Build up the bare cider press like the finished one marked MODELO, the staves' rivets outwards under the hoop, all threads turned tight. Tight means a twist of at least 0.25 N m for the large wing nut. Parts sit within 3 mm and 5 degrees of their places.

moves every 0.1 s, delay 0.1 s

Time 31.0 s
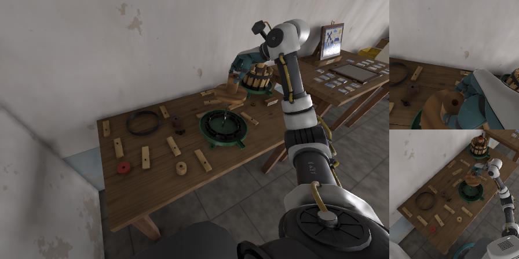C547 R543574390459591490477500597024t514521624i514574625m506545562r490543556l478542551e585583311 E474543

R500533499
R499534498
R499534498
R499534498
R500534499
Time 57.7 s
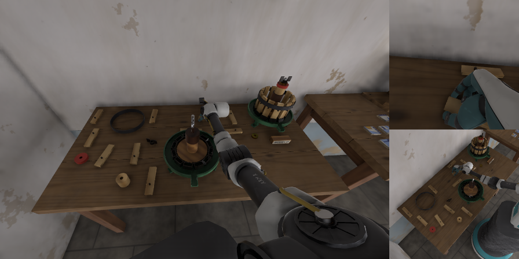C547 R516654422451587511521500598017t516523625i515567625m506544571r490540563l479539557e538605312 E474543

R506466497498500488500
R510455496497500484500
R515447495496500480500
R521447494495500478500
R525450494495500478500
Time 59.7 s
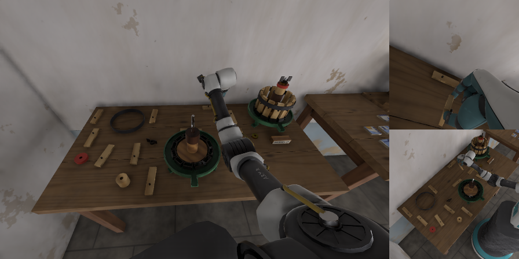C547 R531618412488599499505501600016t515524624i515567626m507544568r490541560l478541555e545603314 E474543

R486467453502469514500t501509499i501490498m500501498r500501498l501500498
R485466448502469513500t501511498i501490498m500500497r500501498l500501498
R485469445500470511500t501512497i501489497m500500497r500501497l500501498
R484474443498472509500t501513497i502488497m500501498l500501498
R486479444496475507500m500501498
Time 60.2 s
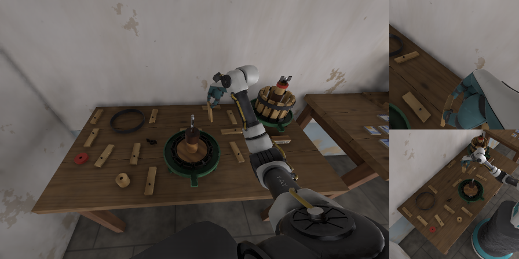C547 R523604390471595492459495591016t515525625i515566626m507544564r490543557l478542552e570603307 E474543

R487484446494478506500
R490490454494482505500
R492496465494487503500
R495501478496492502500
R497504488
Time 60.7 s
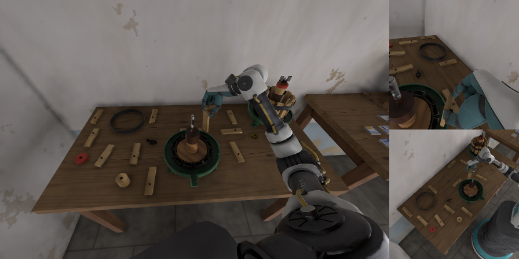C547 R518600368469592476434497575016t515525625i515567626m507545563r490543556l478542551e583599303 E474543

R499503495t501509498i501491497
Rt501506499i500494499m500500501
Rm500499502r499500501l500499501
Ri501494499m500499503r499499502l500499502
Ri501493498
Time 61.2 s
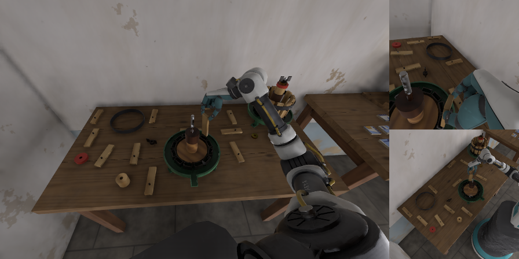C547 R517601367468591474433498574017t516524625i515567626m507544564r490542557l478541552e585598301 E474543

hold
R499498499500498501500
R499497499499496501500
R499497499499493502500
R499497499499492503500
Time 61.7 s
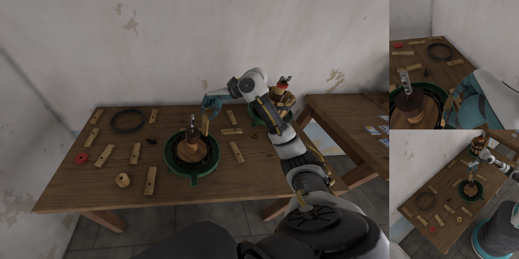C547 R517601367468591472430498572017t516524625i515567625m507544566r489542558l478541553e584598302 E474543

R500498498499492503500
R500500498499493502500
R500501498
R499501499500498501500
R499500499
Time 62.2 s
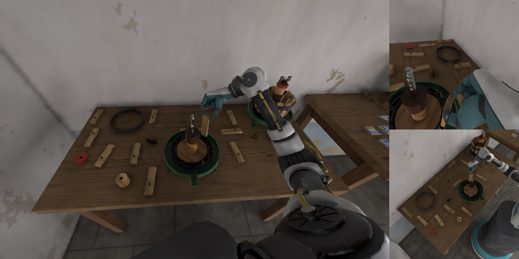C547 R518602366468589468423496564017t516524625i515567625m507544566r489542558l478541553e583598303 E474543

hold
hold
hold
R500500498499500500500
R500502498
R500505498
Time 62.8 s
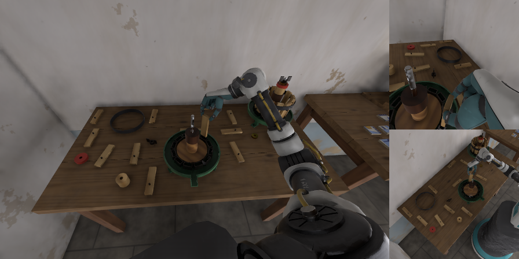C547 R518602366468589467423496564017t516524625i515567625m507544566r489542558l478541553e583598303 E474543

R500507499
R500508499
R500508499
R499506499
R499504499
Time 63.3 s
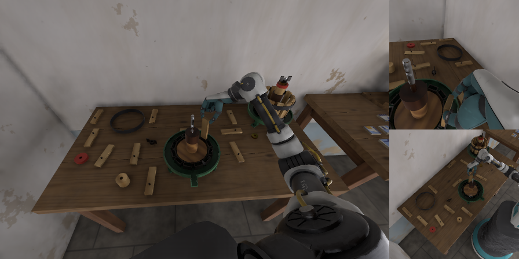C547 R518607366468589467423496564017t516524625i515567625m507544566r489542558l478541553e583599302 E474543

R499502499
hold
hold
hold
R499500498
R499502498500499499500
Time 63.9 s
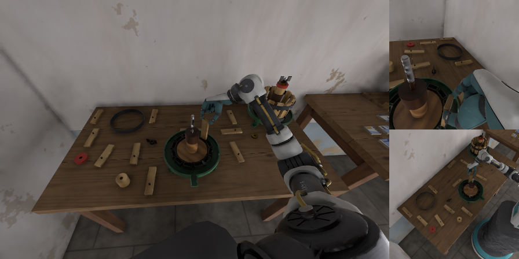C547 R518608366468589467423496564017t516524625i515567625m507544566r489542558l478541553e583600302 E474543

R500506498
R500508499
R500508498
R499506498
hold
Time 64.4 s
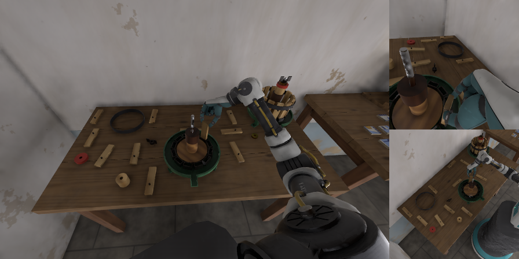C547 R518612366469589467423497563017t516524625i515567625m507544566r489542558l478541553e582601301 E474543

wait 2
Rt500505499i501495499m500500501r500500501l501500501
Rt500502500i500498500l500500501
Rt500499500i500501500m500500499r500500499l500500499
Rt500497500i500503500m500500499r500500499l500500499
Rt500495500i500504500
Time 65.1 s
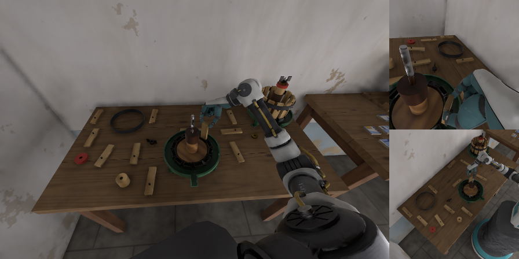C547 R518612366469589467423497563019t516522625i515569626m507544565r490542558l478541553e582602300 E474543

hold
Rt500499500i500503500m500500504r500500502l501499502
Rm500500506r500498503l501499504
R499497499m500500506r501497504
R500492499m499500505r500498503l500500503
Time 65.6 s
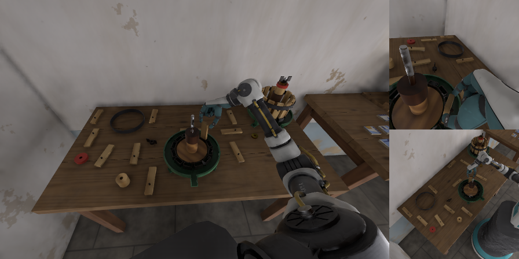C547 R518612366469589467423497563024t516520625i515573626m507544571r490540561l478540556e582602300 E474543

R501486501t499501500r500500502
R507480506500499500500r500500502l500500502
R513478513499499500500m500500501r500500502
R525483525499498500500r500500502
R534489536500498500500r500501501
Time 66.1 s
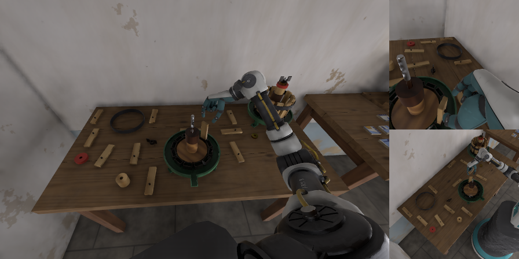C547 R523605371469589465422497562023t515521625i515573626m506543574r490539565l478540559e581597305 E474543

R541494544502497499500r500501501l501499501
R543495548504498499500r500501501
R541497547507498498500
R538499544509498496500
R534502537511497492500
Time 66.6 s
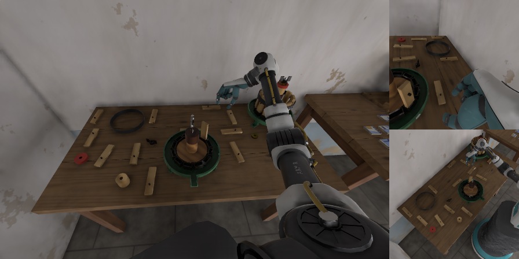C547 R542604393472591470420494559023t515521625i515573626m506543574r490540566l479539560e570584319 E474543

R530503532511497489500
R526504525511496486500
R522502520510495484500
R520502515510494483500
R515500509508494484500e483459509
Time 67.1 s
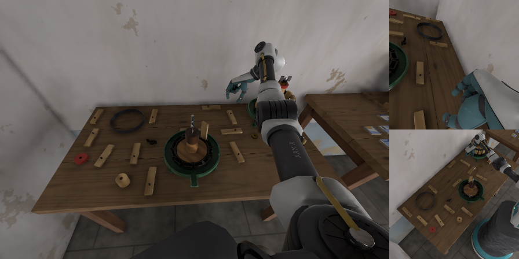C547 R555606405490598482416501554023t515521625i515573626m506543574r490540566l479539560e560568327 E474543

R512499504506494486500e489474504
R506497500504496490500e492488503
hold
hold
hold
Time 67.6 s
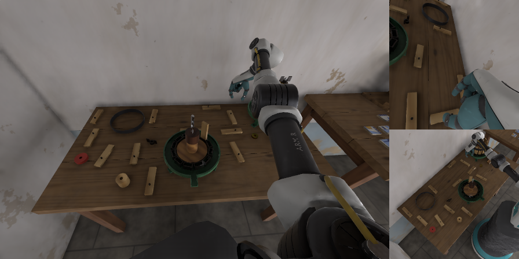C547 R560607409507599489413511548023t515521625i515573626m506543574r490540566l479539560e555558329 E474543

hold
R499498496 B501502502
B507509512
B515521528
R494498497 B524534544
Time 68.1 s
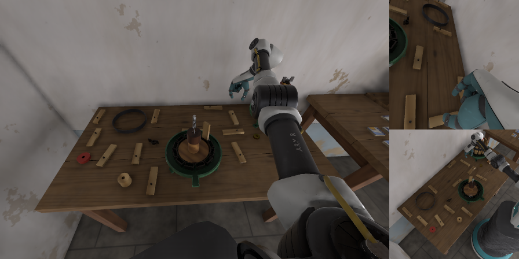C547 R558607409506599490413510548023t515521625i515573626m506543574r490540566l479539560e552558330 E474543

R490498498500499499500 B530544555
B534550562
B534551564
B532548560
B527541551
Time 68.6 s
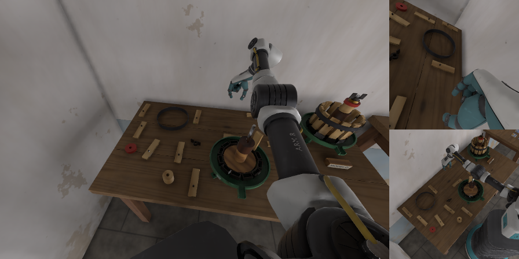C547 R560607408507599489413512548023t515521625i515573626m506543574r490540566l479539560e556558328 E474543

B521531540
B512517524
B506506510
B508505510
B516511520
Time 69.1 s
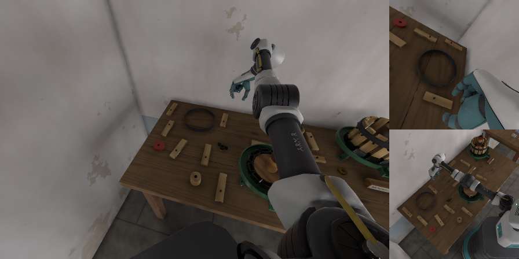C547 R561607408507599490413511548023t515521625i515573626m506543574r490540566l479539560e555558330 E474543

B525518532
B534525541
B540530549
B542532552
B542532554
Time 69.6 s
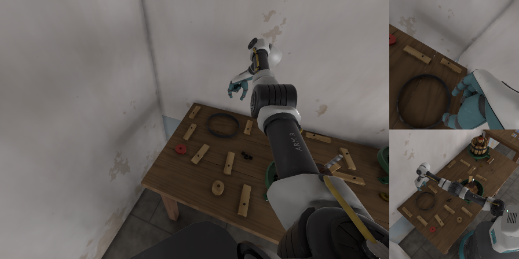C547 R559607409507599489413511548023t515521625i515573626m506543574r490540566l479539560e555558329 E474543

B539529550
B536526545
B529520536
B521515526
B511508514
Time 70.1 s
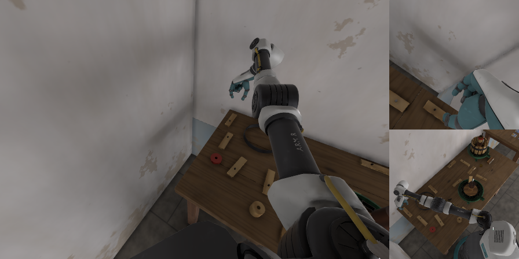C547 R561607408507599489413512548023t515521625i515573626m506543574r490540566l479539560e557557328 E474543

hold
hold
hold
hold
hold
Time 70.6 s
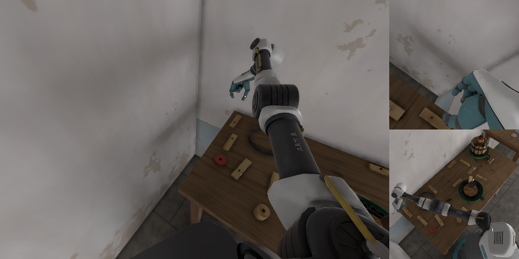C547 R560607409507599490413511548023t515521625i515573626m506543574r490540566l479539560e555558329 E474543

hold
hold
hold
R500499496
R501504497501500500500t500496500i500504500e503507498
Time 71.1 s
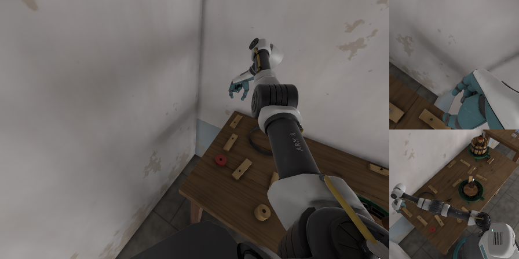C547 R560607409507599490413511548023t515521625i515573626m506543574r490540566l479539560e555557329 E474543

R503512499503500499500e505515498
R509525501506500499500e509528495
R513534505510500498500e512532494
R516541507513500498500e515539490
R516541509515499498500
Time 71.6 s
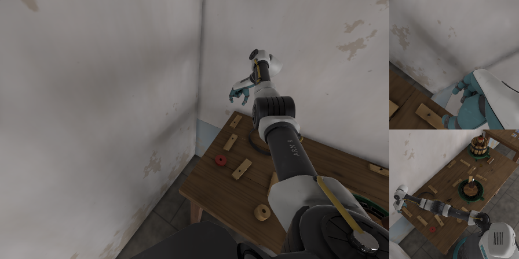C547 R564620412509600501413508549029t515517625i515577626m506543574r490540566l479539560e559570327 E474543

R513537508516499498500
R510530506515499497500
R506521502512499498500
R503513500509499499500
R501505498
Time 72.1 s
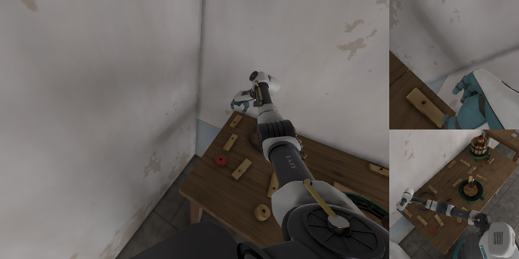C547 R569634416512597521412500548029t515517625i515577626m506543574r490540566l479539560e565585320 E474543

hold
hold
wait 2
R499498498
R498499496i500499500
R496501493
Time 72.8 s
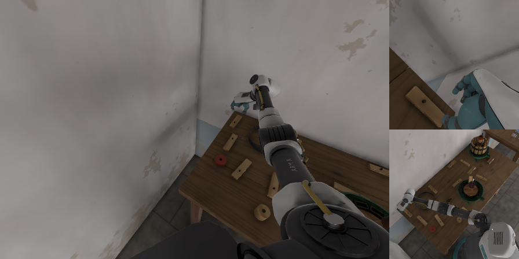C547 R569635416512597523412500548029t515517625i515577626m506543574r490540566l479539560e566586319 E474543

R493506486500502499500
R489513479500504499500
R485522474500506500500
R485530474500507500500
R488533480500506500500
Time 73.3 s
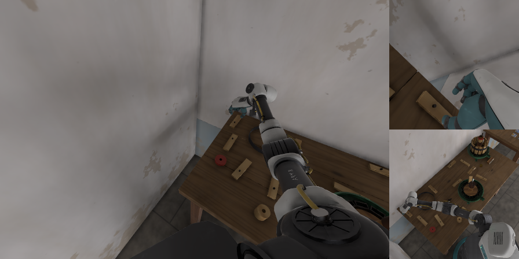C547 R566640410514597522414501552029t515517625i515577626m506543574r490540566l479539560e572597310 E474543

R493532488500504500500
R496525494
R499516497500501500500
R499507498
hold
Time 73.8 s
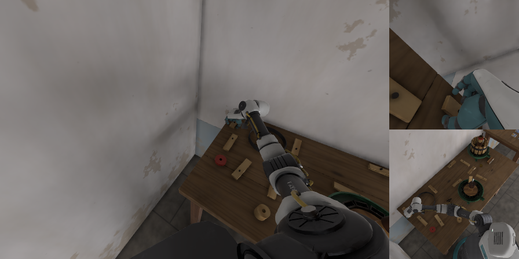C547 R563654405515597521418501557029t515517625i515577626m506543574r490540566l479539560e573605303 E474543

hold
R500499499
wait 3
R500498499
Ri500499500
hold
hold
Rt500506500i500494500
hold
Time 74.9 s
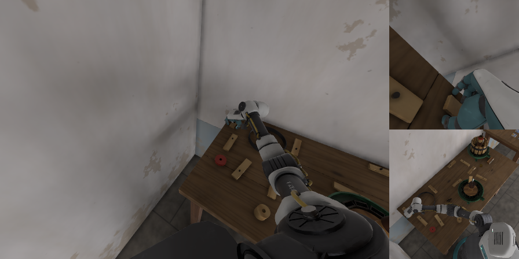C547 R563654405515597521418500557028t515517625i515576626m506543574r490540566l479539560e572605304 E474543

Rt500506500i500494500
Rt500505500i500494500
Rt500505500i500494500
Rt500505500i500493500
Rt500502499i500496499
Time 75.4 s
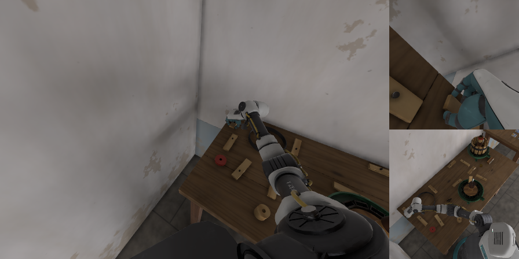C547 R563654405515597521418500557016t515525625i515570626m506543574r490540566l479539560e572605304 E474543

Rt501503499i501495499m500500499r500500499l500500499
Rm500500498r500500498l500500498
Rm500500497r500500497
R499498498t500504499l500501498
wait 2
R500492499500500501500
R500484500499500501500
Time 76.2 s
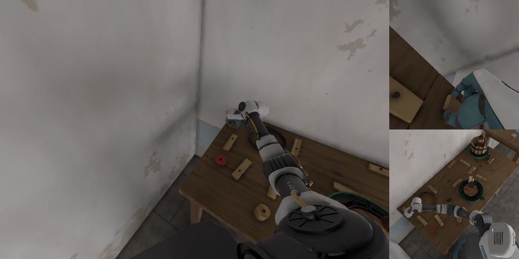C547 R563654405515597521418500557016t515525624i515569626m506543571r490540563l479540557e573605303 E474543

R501470501497500502500
R502459502495500503500
R504451504494500504500
R504448506493500505500
R505449507493500505500
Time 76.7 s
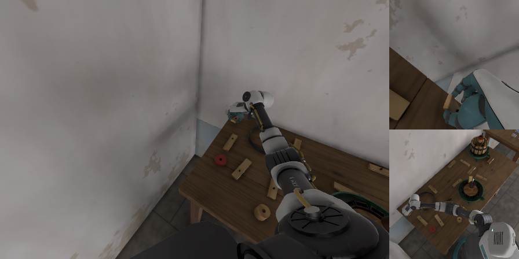C547 R563639406511598515418500557016t515525624i515569626m506543571r490540563l479540557e573597310 E474543

R505455507493500505500
R505465506495501504500
R503476503497501503500
R501487500498500501500
hold
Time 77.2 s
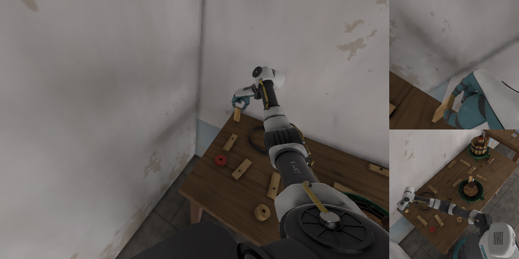C547 R566623409504600506418499558016t515525624i515569626m506543571r490540563l479540557e570586318 E474543

hold
hold
R503492496499504500500t500505499i500494498m500500499r500501499l500500499
R506484494497509500500m500500498r500501498
R512471490494518499500t500506499l500500498
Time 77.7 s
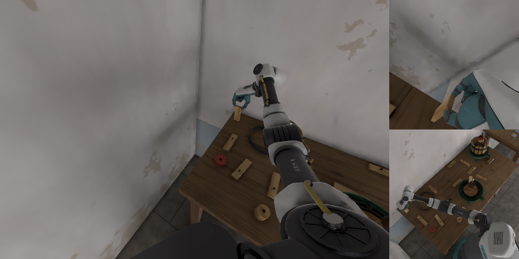C547 R566621409504600504420501560016t515525624i515568625m506543570r490541562l478540556e571586317 E474543

R514462486492525499500m500500498r500501498
R513455483491532500500
R508452482492535501500t500508499i501493499m500501498r500501498l501501499
R499453482495537502500t501509498i502492498m500501498l500501498
R491455483498538503500t501510498i502490498m500500497r499501498
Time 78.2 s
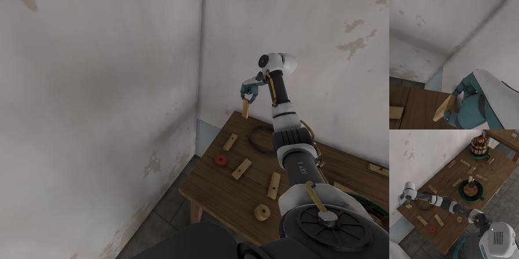C547 R571605403503600491449509585016t515525624i515568625m506544568r490542560l479540555e577586315 E474543

R481461485501535506500t501510498i501489498m500500497r499501497l500501498
R476465488504532507500t501512497i501488497l500501498
R476474491505524507500m500501498
R481483493504516505500
R489491496502508503500r500500499
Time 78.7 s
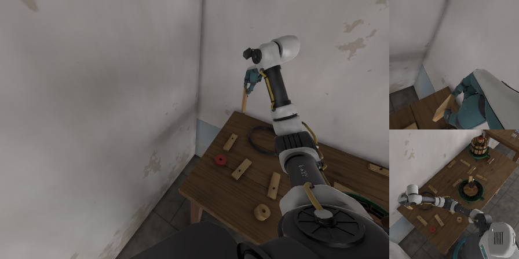C547 R563588398491599496499504600015t515526624i515568625m506544564r490543557l478542552e578588313 E474543

Rt501510498i502490498
R499498499500500501500t501506499i501493499
Ri501495499m500500501r500500501l501499501
Rm500499502r500499502
Rt500506499m500499503r500499502l501499502
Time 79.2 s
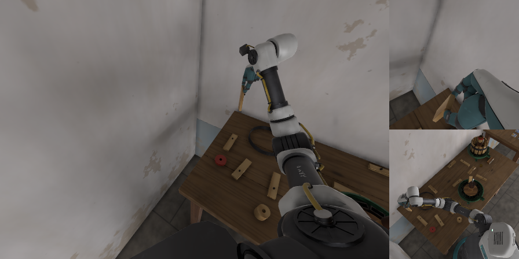C547 R560586397487599498506503600016t515525625i515568626m506545563r490543556l478542551e577589313 E474543

B500501498
B498503492
B496507482
B494511472
R500496496 B492515463
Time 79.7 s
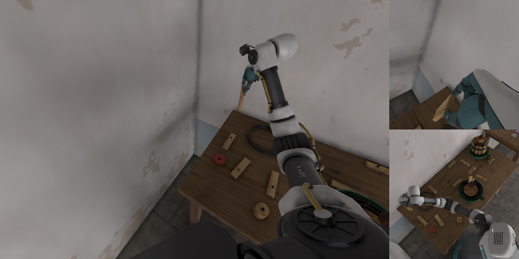C547 R560587397487599498506503600016t515525625i515568625m506544566r490542558l479541553e577589310 E474543

B491519454
B489523446
B488526437
B487528431
B486530425
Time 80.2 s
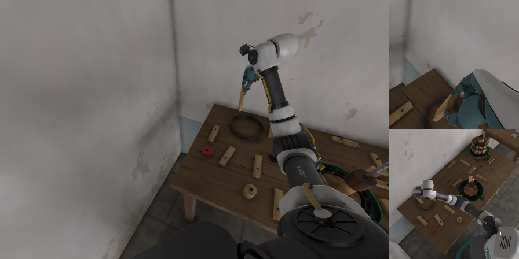C547 R560586397487599498506503600016t515525625i515568625m506544566r490542558l479541553e578589309 E474543

B485532422
B484534418
B484535415
B484535415
B484536413
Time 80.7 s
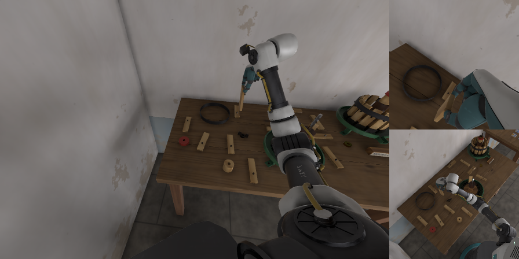C547 R560586397487599498506503600016t515525625i515568625m506544566r490542558l479541553e578589309 E474543

B484536414
B485534417
R499498499 B485533419
B486531425
B487529430
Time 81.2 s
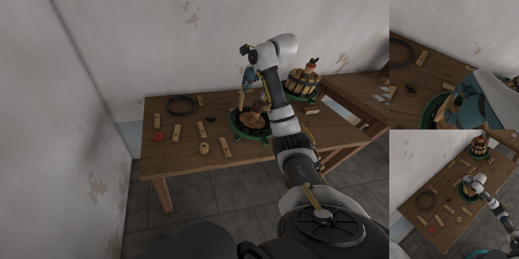C547 R560586397487599498506503600016t515525625i515568625m506544566r490542558l479541553e578589310 E474543

B488526436
B489523443
B490519452
B492516461
B494512470
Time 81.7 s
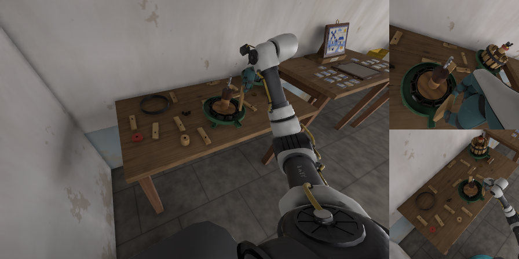C547 R561586397487599498506503600016t515525625i515568625m506544566r490542558l479541553e578589312 E474543

Rt502506499i500494499m500500501r500500501l500500501 B496508480
B498504489
hold
hold
hold
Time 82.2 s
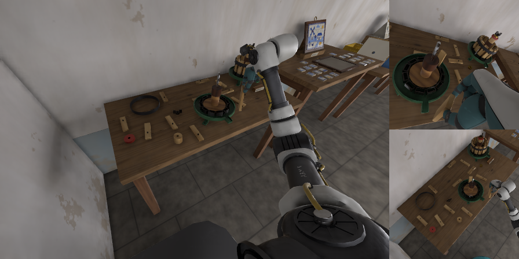C547 R561586397487599498506503600016t516525625i515568626m506544567r490542559l478541554e577589313 E474543

hold
hold
Rt499506499
hold
hold
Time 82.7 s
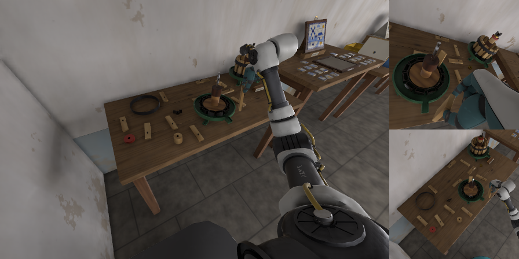C547 R561586397487599498506503600016t516525625i515569626m506544567r490542559l478541554e577589313 E474543

R497500507502504503500
R494502516505509506500
R490507530508517511500
R488511540509524513500
R487516542507529511500i501493499
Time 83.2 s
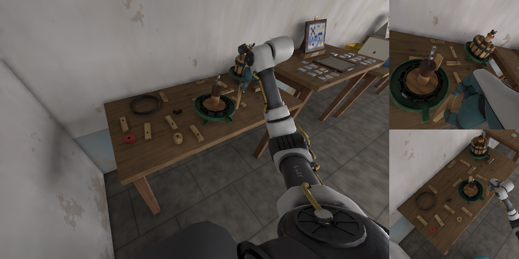C547 R559588403480598505516498599016t515525625i515569626m506544567r490542559l478541554e573591314 E474543

R488518535503531506500t500508498i501492498m500500499r500500499l501500499
R489518523499530500500t501509498i502491498
R491515512496529496500t501510498i502490498m500501498r500501498l500501498
R492513504495525494500t501511497i501489497m500501498r500501498
R493510501496520495500t501512497i501488497m500501498r500501498l500501498
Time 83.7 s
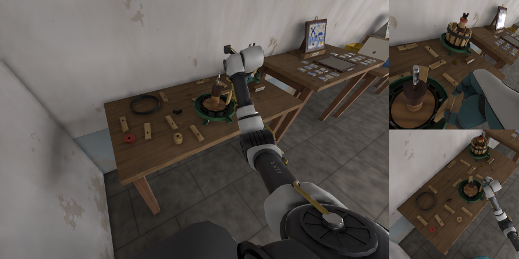C547 R554597418480596518562498578016t515526625i516568626m506544565r490542558l478541553e547592321 E474543

R495508500498512497500m500500498
R497506500t501509498i501492498
Rt501505499i501495499m500500501l501500500
R500500498501500499500r500499501l501499501
Ri501494499m500500503r500499502l501499502
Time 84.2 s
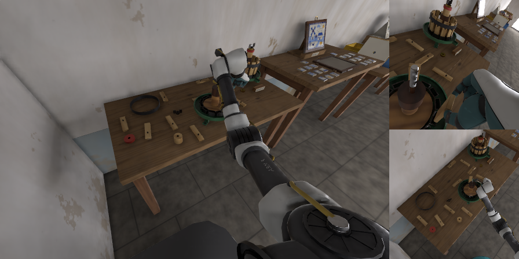C547 R552601419486597518573498568016t515526624i515568625m506545564r490543557l478542551e543591321 E474543

R499498498t500506499m500499502
R499498499500500500500
hold
hold
R500500498500500501500
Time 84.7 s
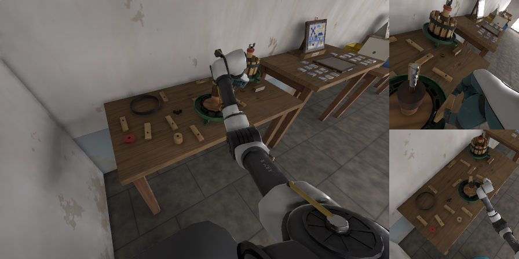C547 R552601419486597519573497568016t515525624i515568626m506544566r490542559l479541553e543592321 E474543

R500502498
R500506498500500502500
R500507498
R500508498
R500508498
